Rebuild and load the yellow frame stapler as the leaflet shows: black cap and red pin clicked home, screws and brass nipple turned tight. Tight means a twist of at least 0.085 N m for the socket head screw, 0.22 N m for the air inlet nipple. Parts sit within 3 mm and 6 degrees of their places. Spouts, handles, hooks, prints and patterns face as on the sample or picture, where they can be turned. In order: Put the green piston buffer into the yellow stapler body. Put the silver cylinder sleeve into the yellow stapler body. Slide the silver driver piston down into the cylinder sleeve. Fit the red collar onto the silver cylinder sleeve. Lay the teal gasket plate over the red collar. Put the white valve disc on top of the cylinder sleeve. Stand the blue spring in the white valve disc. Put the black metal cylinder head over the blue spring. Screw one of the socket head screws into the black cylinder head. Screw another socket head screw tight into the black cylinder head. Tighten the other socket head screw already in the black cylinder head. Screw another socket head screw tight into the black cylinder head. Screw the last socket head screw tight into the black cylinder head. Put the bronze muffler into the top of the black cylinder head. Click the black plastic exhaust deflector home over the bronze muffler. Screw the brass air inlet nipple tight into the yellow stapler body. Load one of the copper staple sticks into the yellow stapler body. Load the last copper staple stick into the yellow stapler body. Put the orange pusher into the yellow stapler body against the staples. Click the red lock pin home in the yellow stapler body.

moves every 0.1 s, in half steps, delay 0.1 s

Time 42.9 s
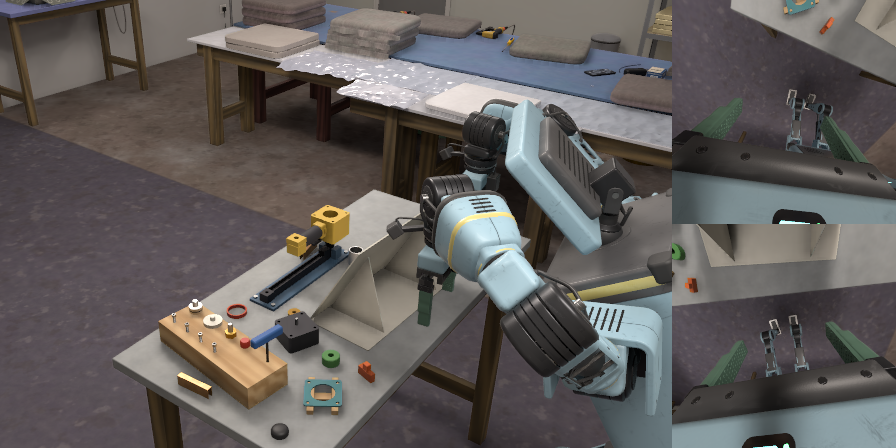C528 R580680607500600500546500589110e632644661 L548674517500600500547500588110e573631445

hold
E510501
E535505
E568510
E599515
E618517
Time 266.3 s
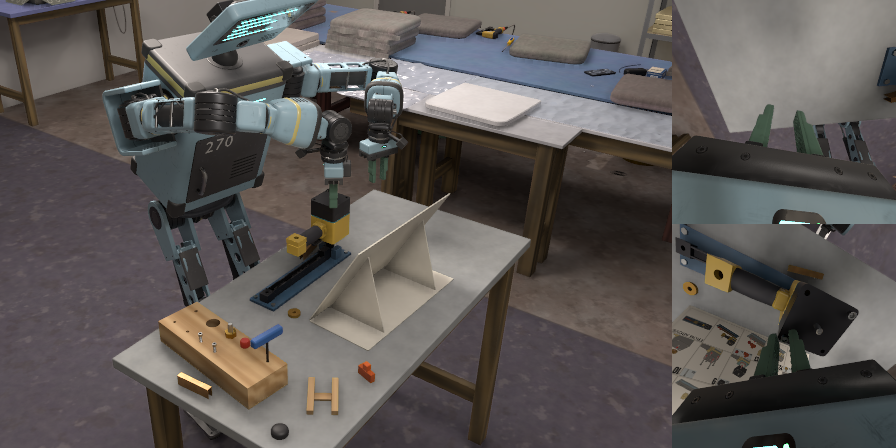C528 R501704673501600501487499599015e433630639 L533718741500600500418500442029e538660818

R500500500499394498500
R498500501500392500500
R500500500500394500500e499510496
R500500500500394500500
R500500500500394500500
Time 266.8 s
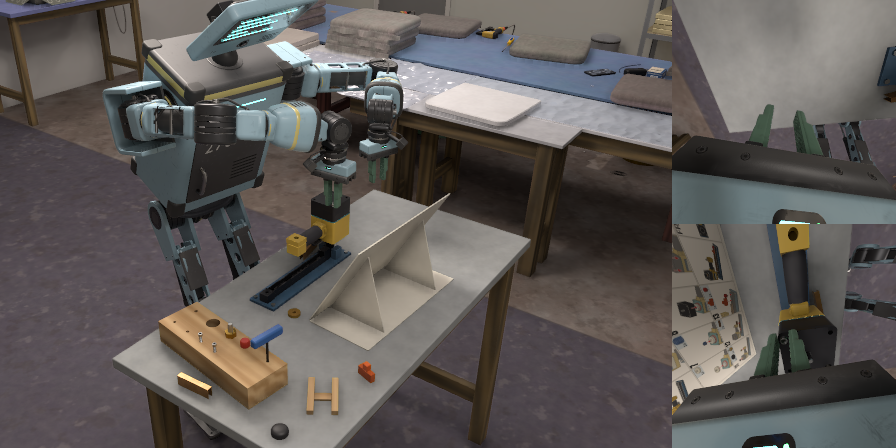C528 R501704673501600501409501542015e433635637 L533718741500600500418500442029e538660818

R500500500500392500500
R500500500499394498500
R500500500499394498500
R500500500498394501500e503510500
R500500500498394501500
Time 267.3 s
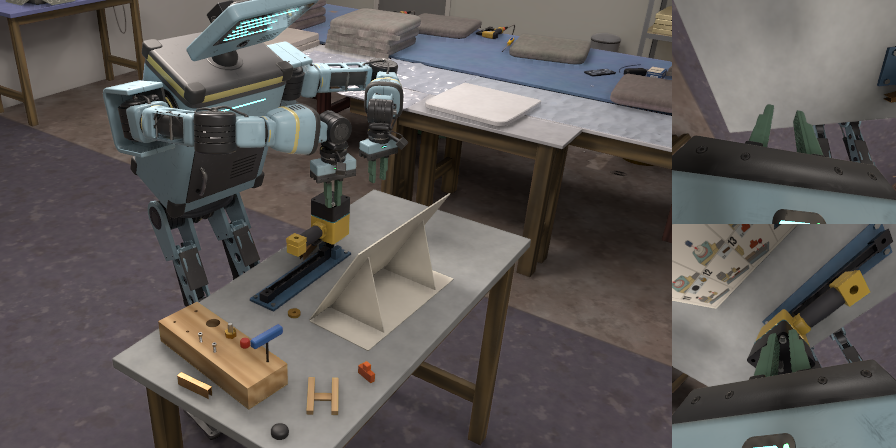C528 R500704673501600501416501446015e433639635 L533718741500600500418500442029e538660818

R500500500500394500500
R499502498500394500500
R500500500500392500500e499506498
R500500500500400500500
R500500500500438500500
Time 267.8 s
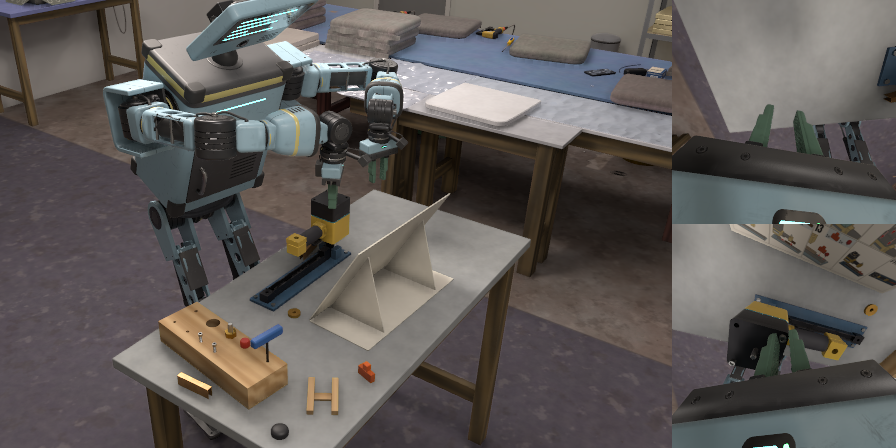C528 R501704673501600501500501400015e433642635 L533718741500600500418500442029e538660818

hold
hold
hold
R500500500500544500485
R500500500500588500500
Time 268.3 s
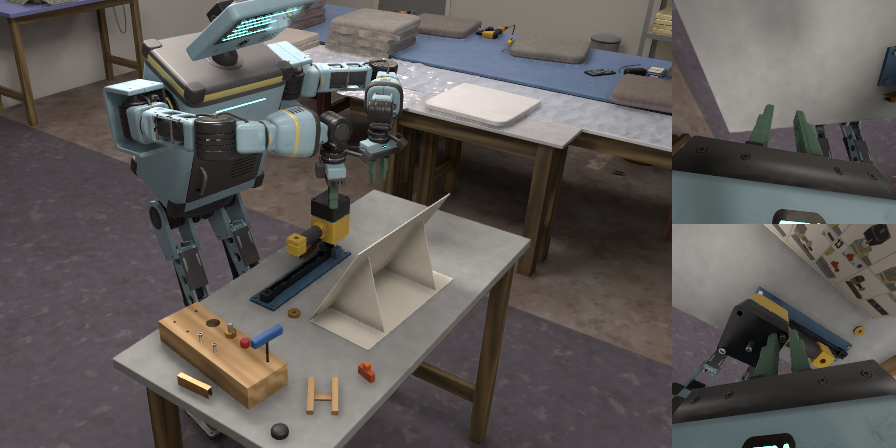C528 R501704673501600501514501401014e433643634 L533718741500600500418500442029e538660818

R500500497500606500500
R500500497500608500500e500482503
R500500497500608500500
R502500496498608501500
R501500494498608501500
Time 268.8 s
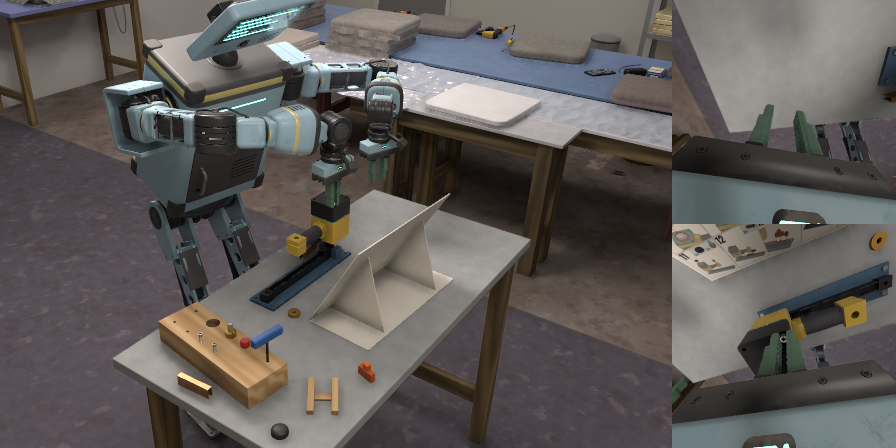C528 R501704674501600501426501433008e433640635 L533718741500600500418500442029e538660818

R501500494500608500500
R499498496500608500500e497482502
R498498494500608500500
R498498494498608501500
R498498494498608501500
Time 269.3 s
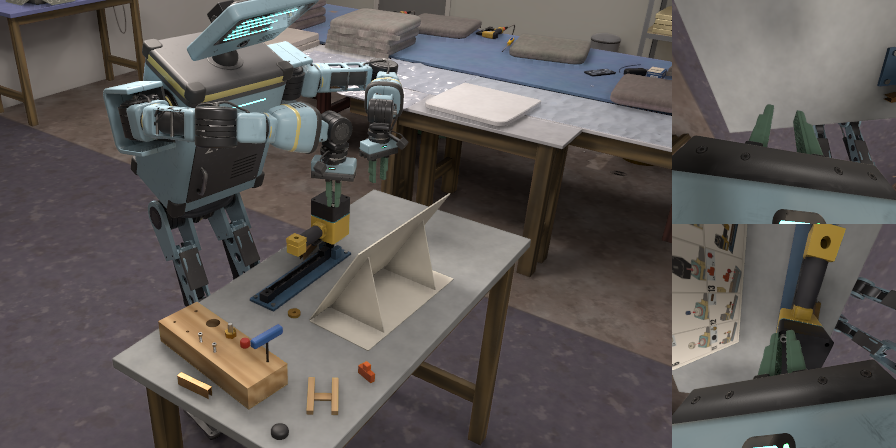C528 R501705674501600501404501527008e433637636 L534718741500600500418500442029e538660818

R496498495498608501500e502478509
R496498495500608500500
R496498495501608502500
R495498496500608503500
R495498496500608503500e502474513
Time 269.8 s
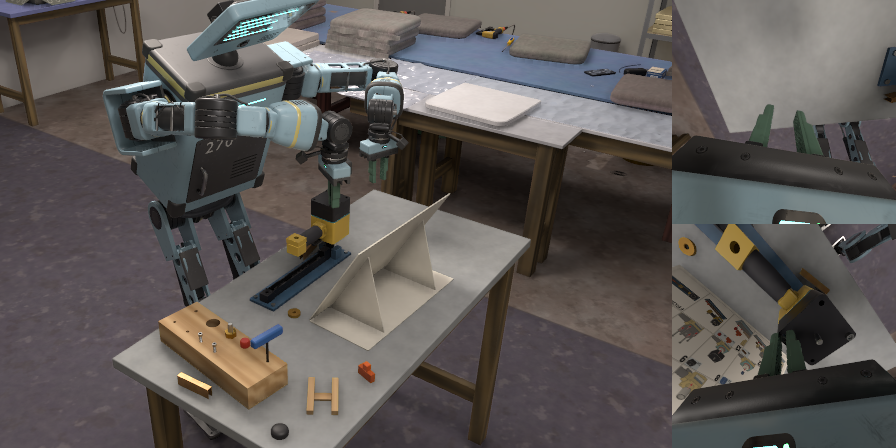C528 R501705674502600501471499596008e433633637 L533718741500600500418500442029e538660818

R495498496501608502500
R496498498501608502500
R494496499501608502500
R494496499501606502500
R496496501501606502500
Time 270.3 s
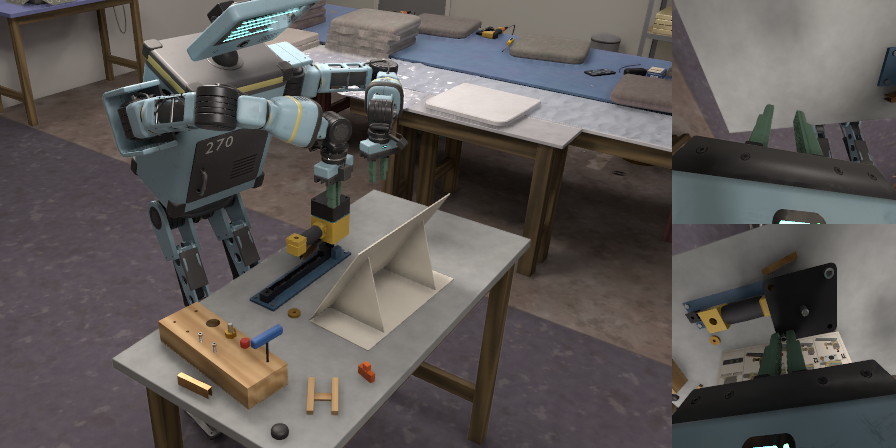C528 R501705673502600501565498576008e433627640 L533718741500600500418500442029e538660818

R496496501501608502500e502472519
R497496502501608502500
R497496502501608502500
R498496501503608500500
R500496503503606500500
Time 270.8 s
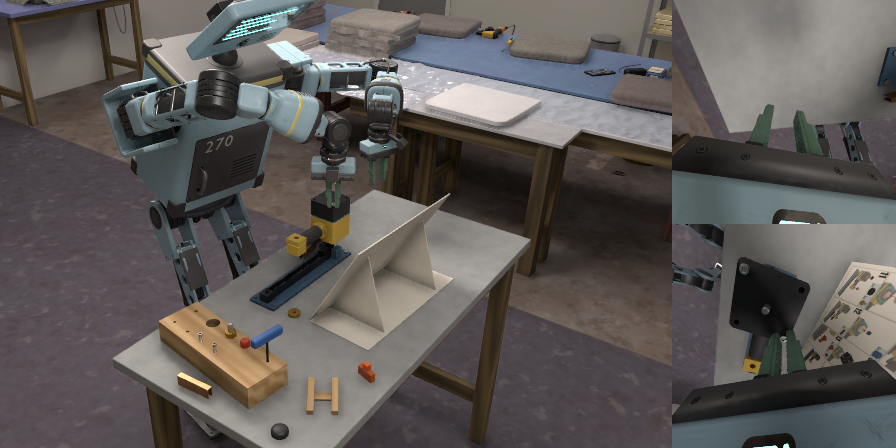C528 R501705673501600500599499485008e434621645 L533718741500600500418500442029e538660818

R500496503501598502500
R501494502501562502500
hold
hold
hold
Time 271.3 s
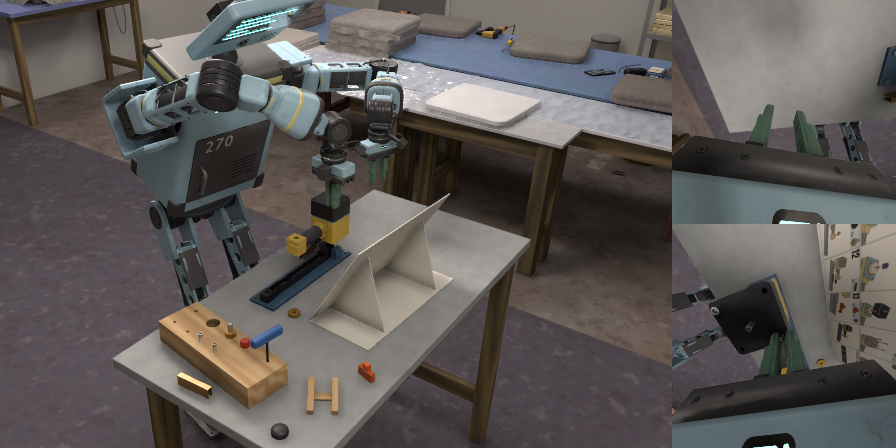C528 R500705673500600500575500434008e434617649 L533718741500600500418500442029e538660818

R501496502499456498510
R501496502499410498506
R499498498500392500500e496522478
R499502496500392500500
R499502498500394500500
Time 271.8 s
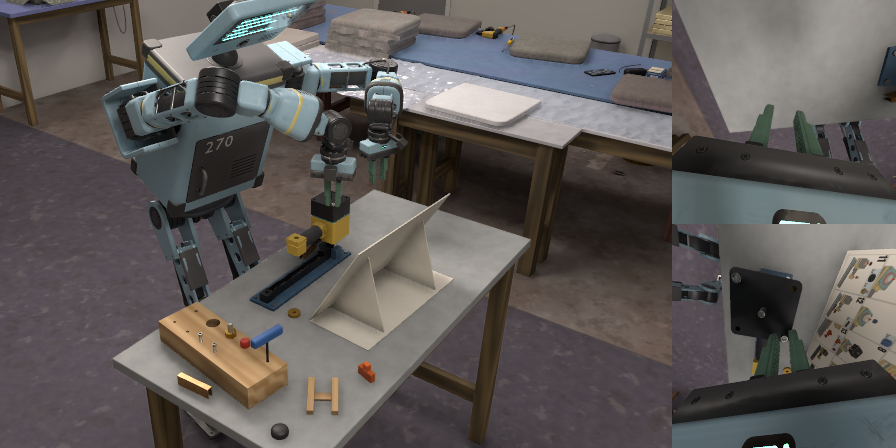C528 R501704673501600501600499490014e434619646 L533719741500600500418500442029e538660818

R500498500500394500500
R500500500497394500500
R500502500497394500500
R500502500500392500500
R499500498500392500500e500518490
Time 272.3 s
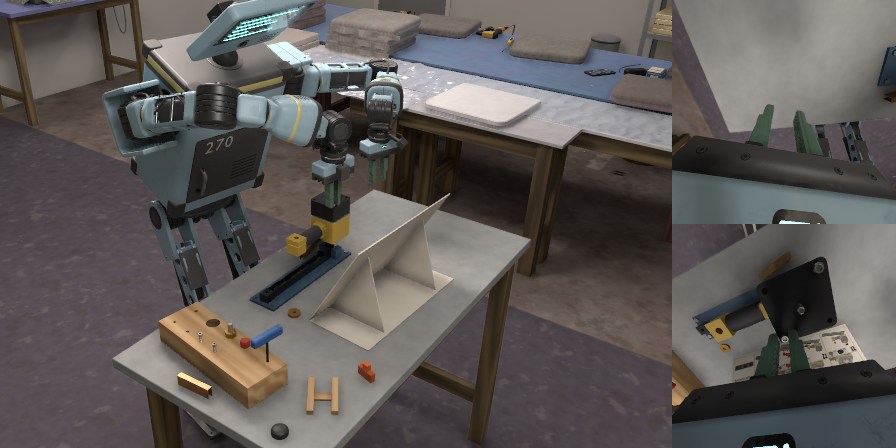C528 R500704673501600500562500579014e433626641 L533718741500600500418500442029e538660818

R500500500500394500500
R500500500500394500500
R498502501500394500500
R500500500499392498500
R500500500499392498500
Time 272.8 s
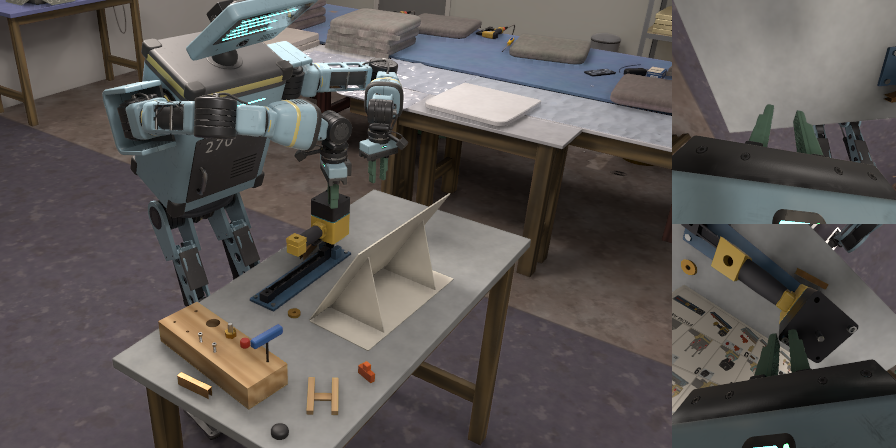C528 R500704673501600501466500594014e433632638 L533718741500600500418500442029e538660818

R500500500500394500500e498512494
R500500500500394500500
R500500500498394501500
R500500500498394501500
R500502500500392500500
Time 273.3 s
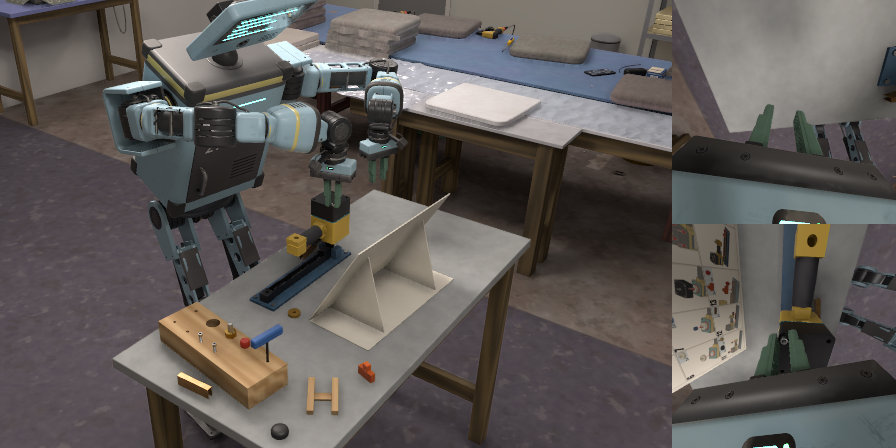C528 R501704673501600500403500522014e433636636 L533718741500600500418500442029e538660818

R500500500500392500500e499512496
R500500500500392500500
R500500500500394500500
R500500500500394500500e499506498
R500500500500392500500
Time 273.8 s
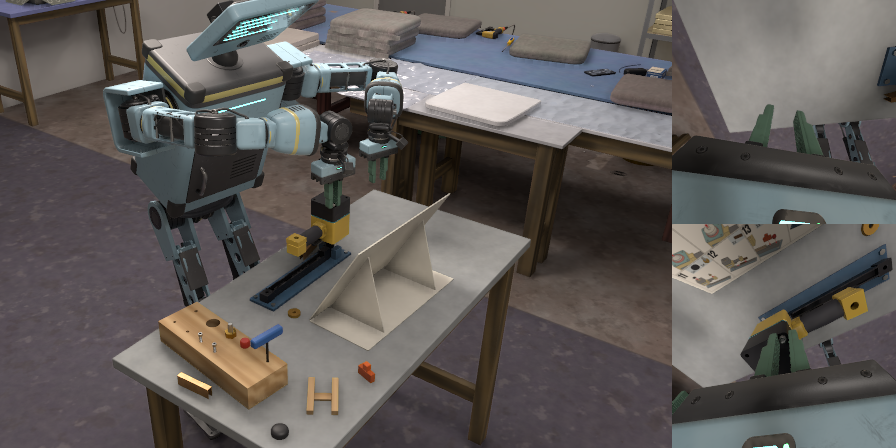C528 R501704673501600501429501429014e433641635 L533718741500600500418500442029e538660818

R500500500500394500500
R499502498500394500500
R500500500499400498500
R500500500499438498500
R500500500500478500500
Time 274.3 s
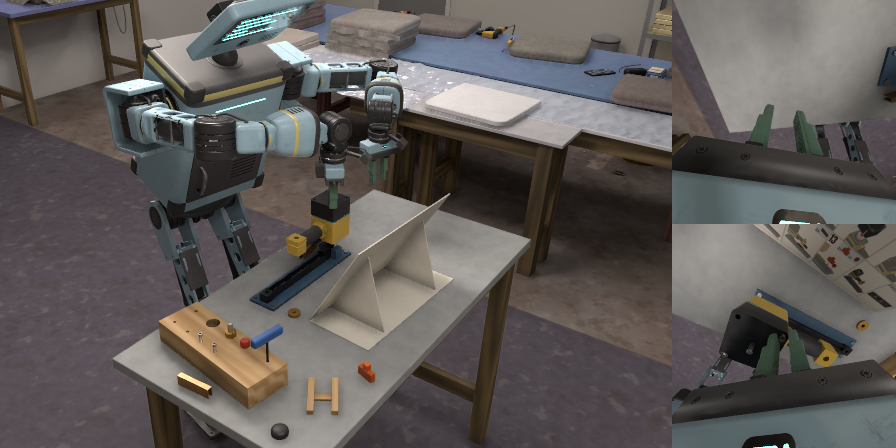C528 R501704673501600501516500401014e433643634 L533718741500600500418500442029e538660818

hold
hold
R500500500500546500485
R500500500500590500500e498486501
R500500497498606501500
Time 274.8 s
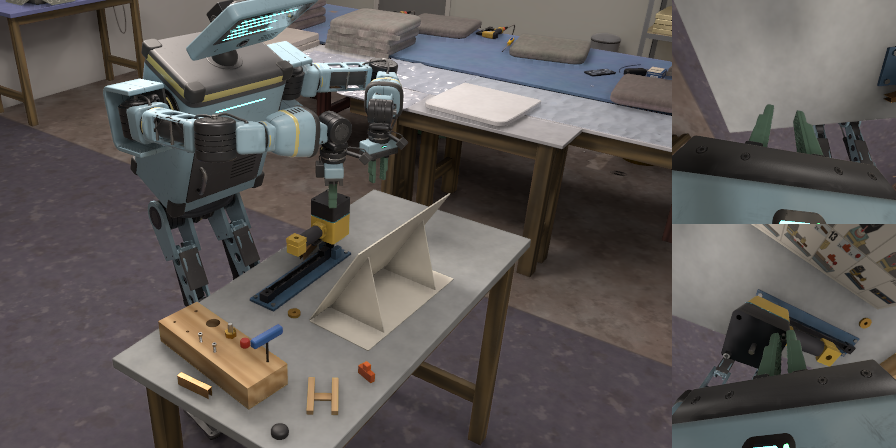C528 R500704673501600501497501400009e433643634 L533718741500600500418500442029e538660818

R502500496500608500500
R501498494500608500500
R501498494500608500500
R500498493500610500500e500482503
R500498493500610500500
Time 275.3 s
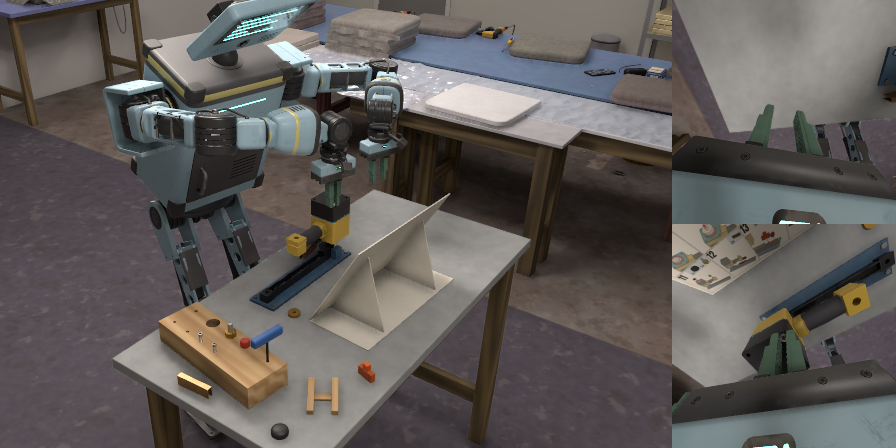C528 R501705674501600501415501448009e433641635 L533718741500600500418500442029e538660818

R500498493498608501500
R498498491498608501500
R497498492498610501500e499480506
R497498492498610501500e500478507
R497498492498608501500e500480507
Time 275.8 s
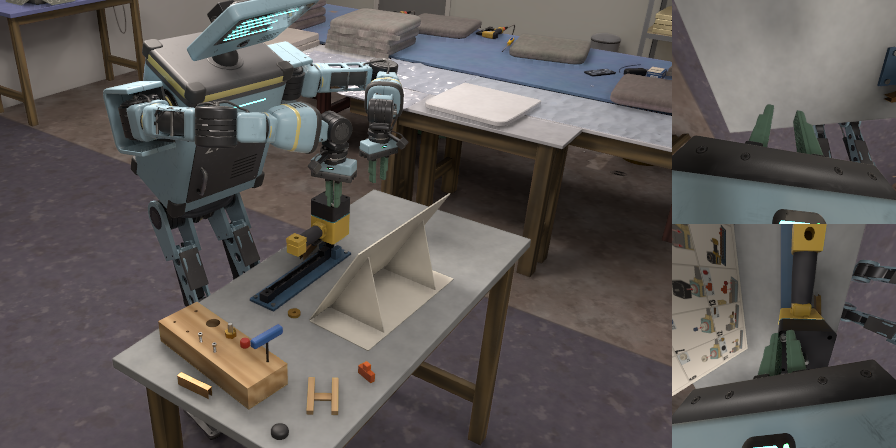C528 R501705674501600501411501545009e433637636 L534718741500600500418500442029e538660818

R495498494500608503500e500480507
R495498494501608502500
R494498495501608502500
R494498495500610503500
R494496495500608503500
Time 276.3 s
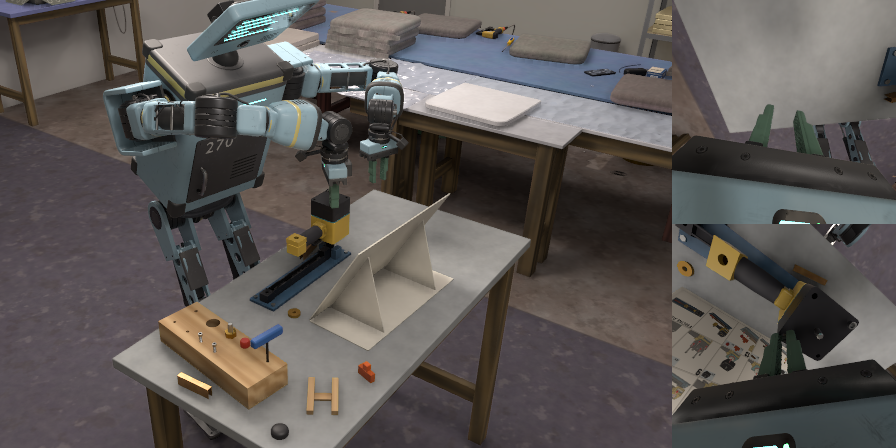C528 R501705673502600501490499599009e433632638 L534718741500600500418500442029e538660818

R493496498500608503500e498474511
R493496498501608502500
R494496499501608502500
R494496499501608502500
R494496499501608502500e502474516
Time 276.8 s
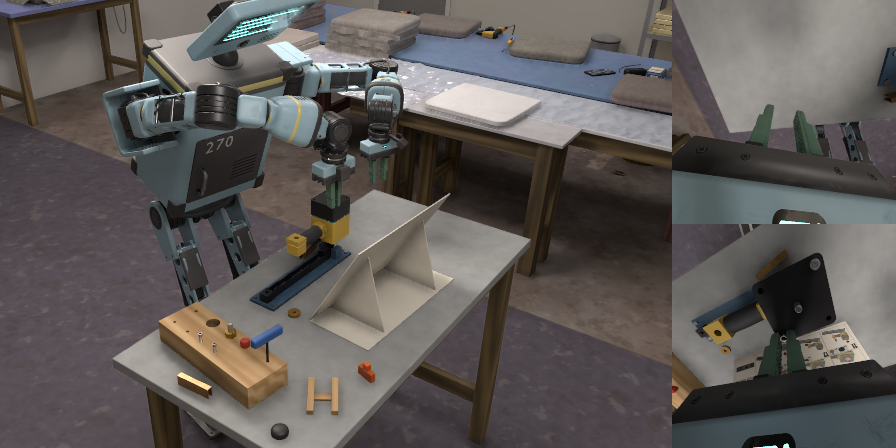C528 R501705673502600500578499562009e433627640 L533718741500600500418500442029e538660818

R496496501501608502500
R496496501503608500500
R498496501503608500500e501472522
R498496501503608500500
R498496501501600502500
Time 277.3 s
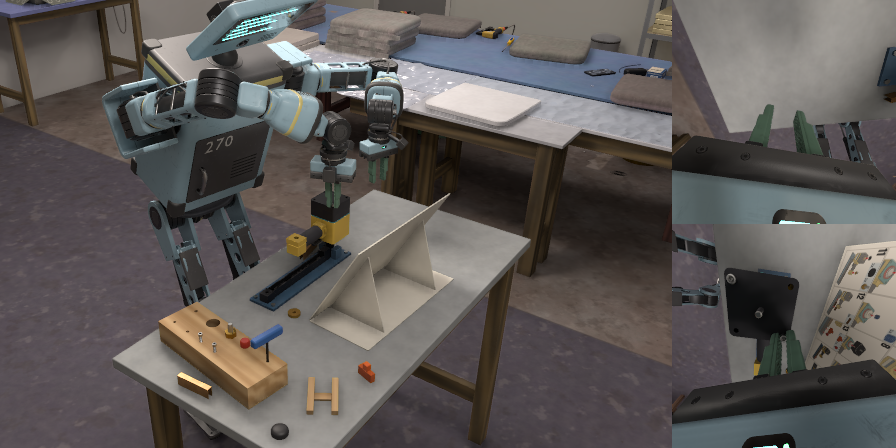C528 R500705673501600501594499466009e434620645 L533719741500600500418500442029e538660818

R501496502501562502500
R501496502500522500500
hold
R501496502500500500500
R501496502500492500510
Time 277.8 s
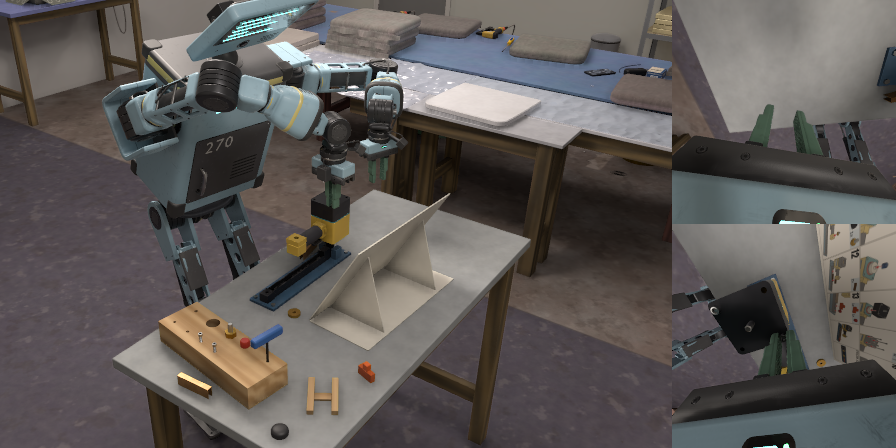C528 R500705673501600500575500433009e434617648 L533718741500600500418500442029e538660818

R501496502500454500506
R499500498500414500500
R499502498500398500500
R499500498499394498500
R500500500499392498500
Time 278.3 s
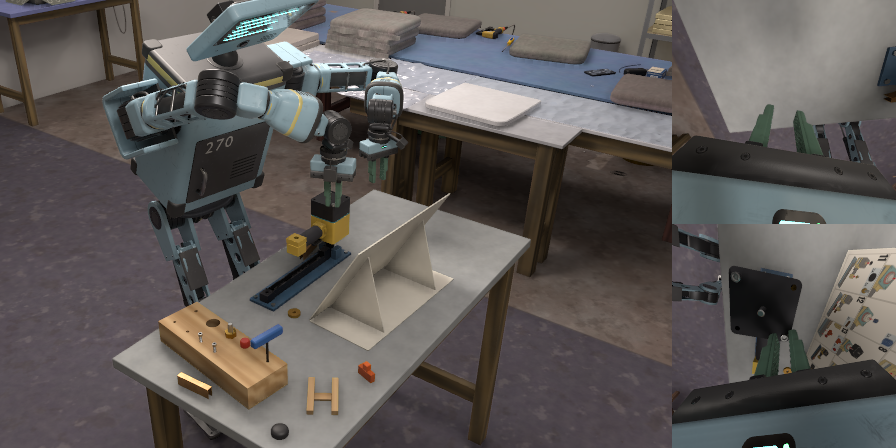C528 R500704673501600501600499490015e434620645 L533718741500600500418500442029e538660818

R500500500498394501500
R500502500498394501500
R500502500500394500500e498520487
R499500498500394500500
R500498500499392498500
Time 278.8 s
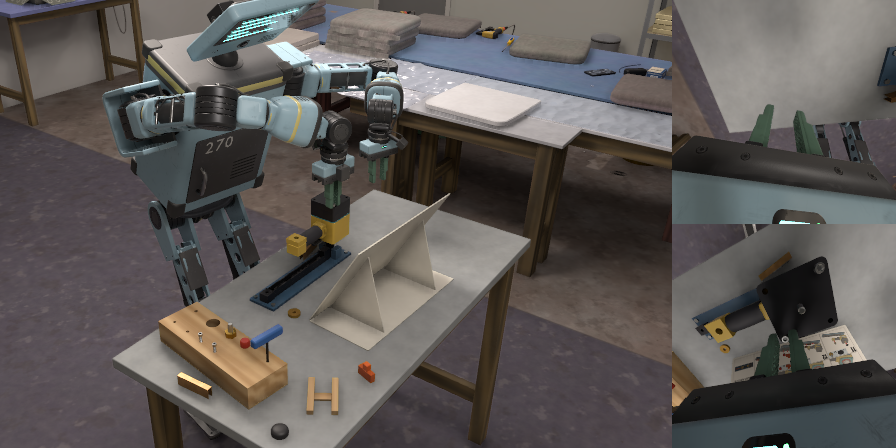C528 R500704673500600501562499579015e433627640 L533718741500600500418500442029e538660818

R500500500499392498500
R500502500500394500500e500516493
R500502500498394501500
R500500500500394500500
R500500500500394500500
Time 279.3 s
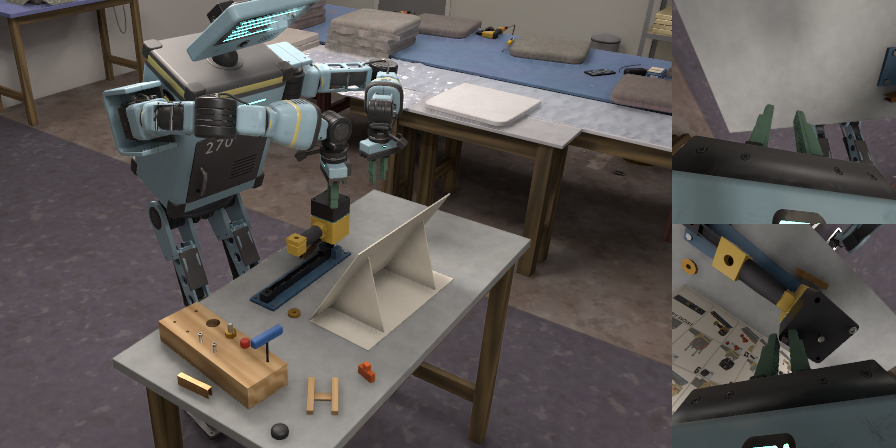C528 R501704673501600500466500594015e433632638 L533718741500600500418500442029e538660818

R499500498500392500500
R500500500499392498500e499510496
R500502500500392500500
R500500500500394500500
R500500500500394500500
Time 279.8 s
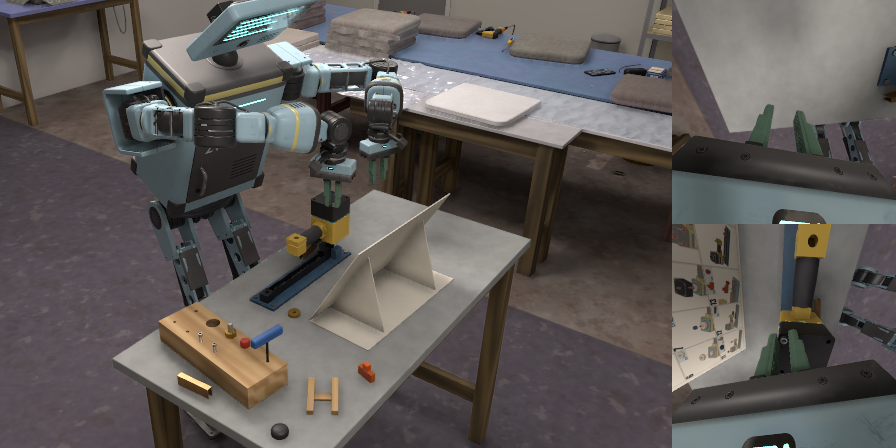C528 R500704673501600501402501521015e433636636 L533718741500600500418500442029e538660818

R500500500499392498500
R500500500500392500500
R500500500498394501500e500504500
R500500500498394501500
R498500501500392500500
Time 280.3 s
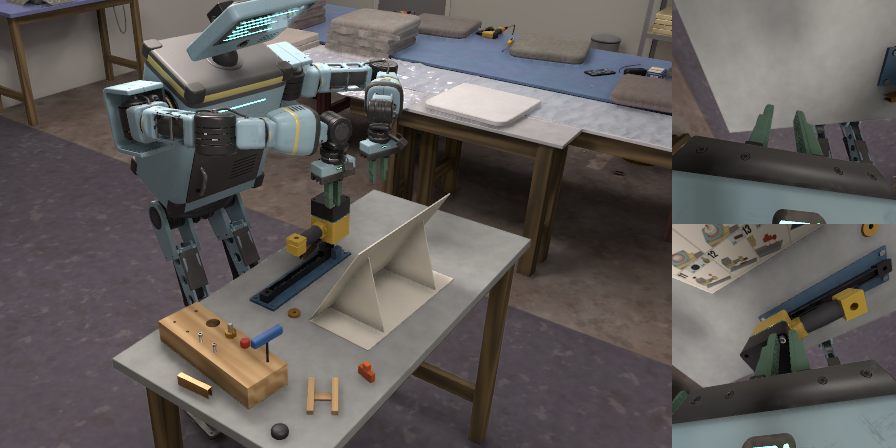C528 R501704673501600500429501429015e433640635 L533718741500600500418500442029e538660818

R498502501500392500500
R500500500500394500500
R500500500500400500500
R500500500500438500500
R500500500500478500500
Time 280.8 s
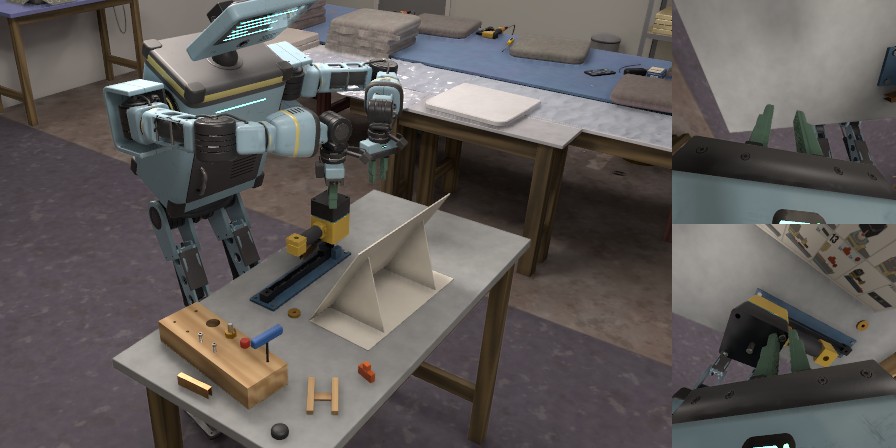C528 R500704673500600501516501401015e433644634 L533718741500600500418500442029e538660818

hold
hold
R500500500500546500485e502490503
R500500500500590500500
R500500497499606498500
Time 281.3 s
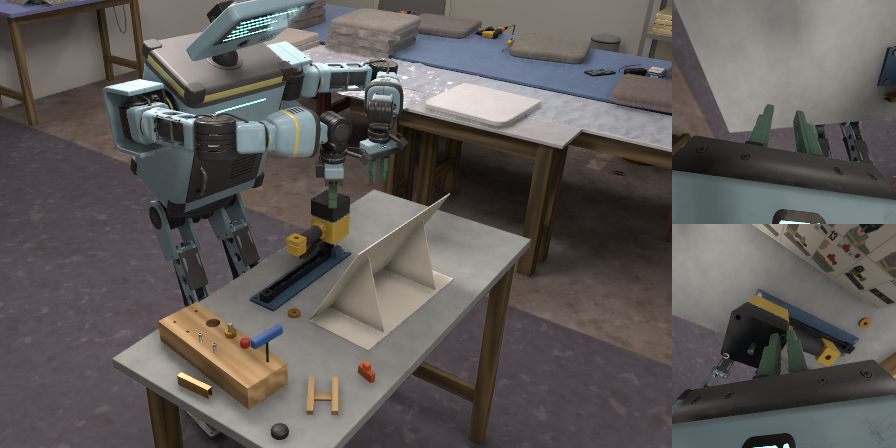C528 R500704673500600501498501400009e433643634 L533718741500600500418500442029e538660818

R502500496500608500500
R501500494500608500500
R501498494500608500500e500482503
R500498493500608500500
R500498493498610501500
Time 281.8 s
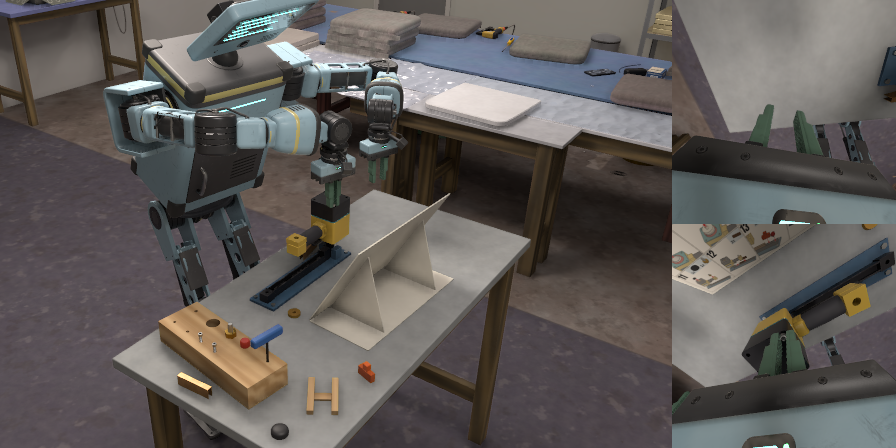C528 R501705674501600501415501448008e433640635 L533718741500600500418500442029e538660818

R500498493498610501500
R498498491498608501500
R497498492498608501500e498482504
R497498492498608501500e496476505
R495498494498608501500
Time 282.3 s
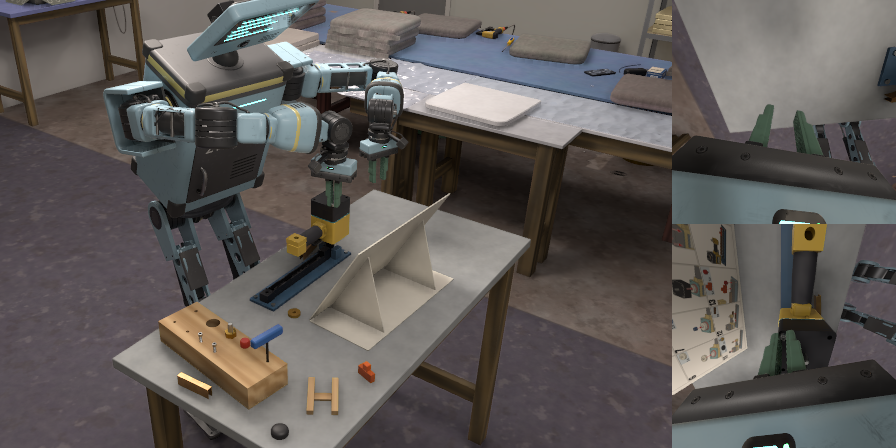C528 R501705674501600501410501544008e433637636 L534718741500600500418500442029e538660818

R494498492500608503500
R494498492501608502500
R494498495500610503500
R494498495500608503500e500476510
R492498496500608503500e501474512
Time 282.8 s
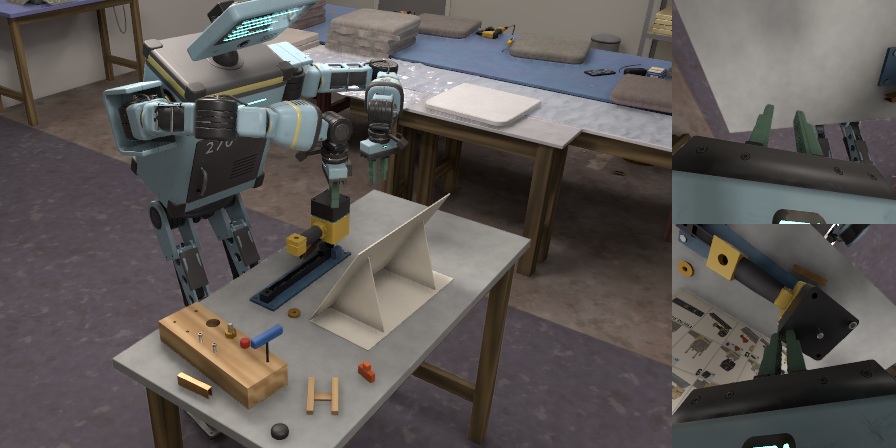C528 R501705673502600501490499599008e433633637 L534718741500600500418500442029e538660818

R492496496500608503500e499478508
R493496498501608502500e501476512
R493496498501610502500
R494496499501610502500
R496496498500608503500
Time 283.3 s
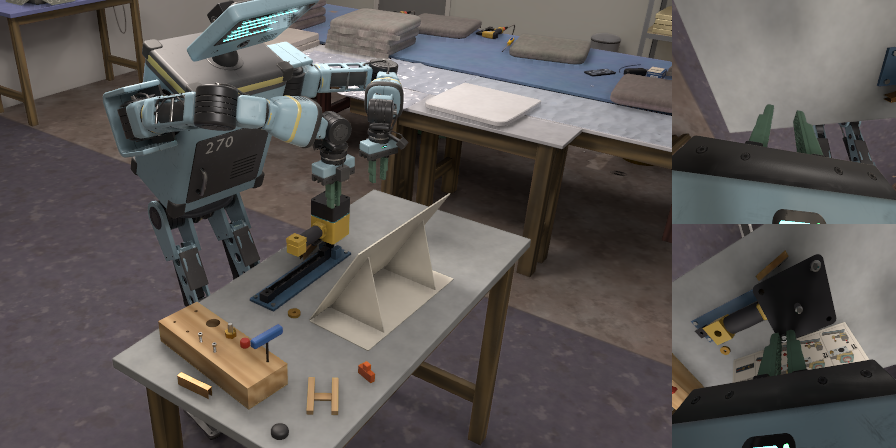C528 R501705673502600501578498562009e433627640 L533718741500600500418500442029e538660818

R498496497501608502500
R498496497501610502500
R498496497501602502500
R498496497498566501500
R498496497498526501500
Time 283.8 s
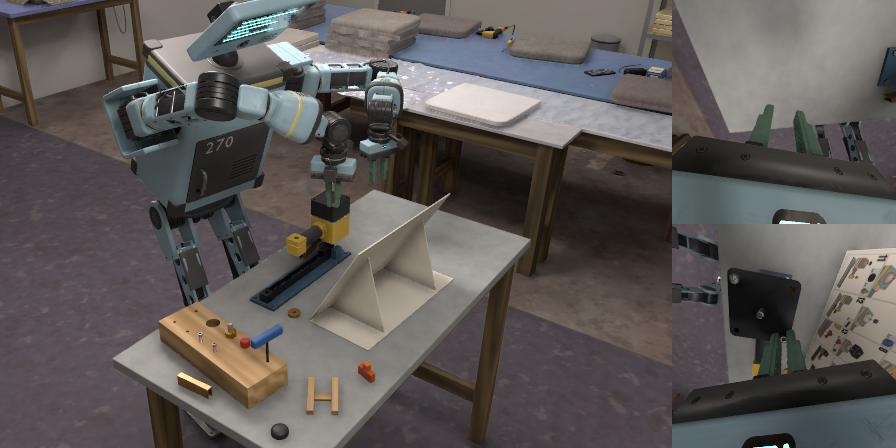C528 R501705673501600501596499474009e434621644 L533718741500600500418500442029e538660818

hold
hold
R499496498500548500500e501482514
R499496498501586502500
R500496500501564502500
